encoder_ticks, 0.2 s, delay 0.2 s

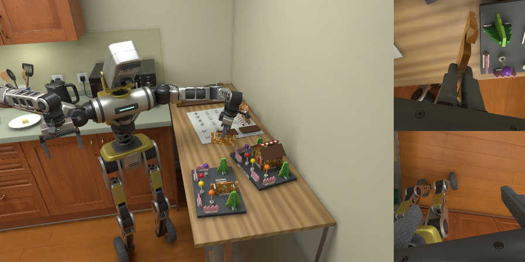R joints 8 121 16 123 -51 93 -144, 288 -319 302, 0 0 -100, 0 -100 0, 110. L joints 76 69 -59 92 -80 114 71, 396 379 191, -18 -17 -97, 70 -72 -1, 7. Torso joints 471. Base. Camera 1355 -323 914, -75 43 -51, 51 86 -3
2144,3424,2236,3443,1472,3102,408,110,2916,2836,1372,3100,1135,3342,2851,7,471,0,0,2048

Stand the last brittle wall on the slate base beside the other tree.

2145,3425,2237,3441,1474,3104,407,110,3006,2664,1258,2952,1113,3271,2987,6,470,0,0,2048
